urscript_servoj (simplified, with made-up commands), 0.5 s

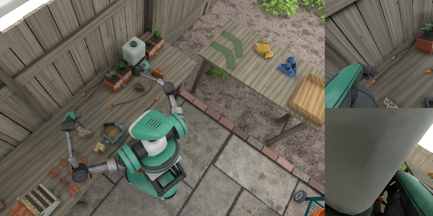R joints 111 31 -109 55 -138 78 -72, 769 -391 31, 28 -28 -92, 31 -88 36, 5, tips 18 32 108, 18 60 108, 6 45 63, -10 43 56, -22 41 50. L joints 112 75 -47 102 95 -99 33, 490 336 306, -1 -23 -97, -100 1 1, 96, tips 15 12 123, 21 -106 124, 4 -106 125, -13 -107 122, -28 -104 102. Torso joints 123. Base. Camera -208 286 1678, 29 -31 -91, -59 -80 8
right: servoj([1.9346, 0.5361, -1.9049, 0.9572, -2.4032, 1.3673, -1.2514])
right: rq_move(241)
right: set_thumb([0.018, 0.032, 0.108])
right: set_index([0.018, 0.060, 0.108])
right: set_middle([0.006, 0.045, 0.063])
right: set_ring([-0.010, 0.043, 0.056])
right: set_little([-0.022, 0.041, 0.050])
left: servoj([1.9554, 1.3088, -0.8189, 1.7848, 1.6518, -1.7218, 0.5820])
left: rq_move(0)
left: set_thumb([0.015, 0.012, 0.123])
left: set_index([0.021, -0.106, 0.124])
left: set_middle([0.004, -0.106, 0.125])
left: set_ring([-0.013, -0.107, 0.122])
left: set_little([-0.028, -0.104, 0.102])
set_torso([0.123])
set_base([0.000, 0.000, 0.0000])

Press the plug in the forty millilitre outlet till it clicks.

right: servoj([1.9414, 0.6060, -1.9099, 1.0771, -2.4285, 1.4182, -1.1435])
right: rq_move(231)
right: set_thumb([0.017, 0.030, 0.107])
right: set_index([0.017, 0.064, 0.108])
right: set_middle([0.006, 0.044, 0.073])
right: set_ring([-0.010, 0.041, 0.064])
right: set_little([-0.021, 0.039, 0.057])
set_base([0.000, 0.000, -0.0001])
